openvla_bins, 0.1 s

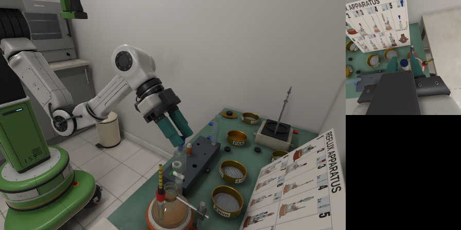R 22 53 439, 56 83 -2, -57 37 -74, 36. Base. Camera 553, 2 -88 -47

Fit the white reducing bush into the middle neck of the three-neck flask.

127 128 129 128 128 128 99 128 128 128
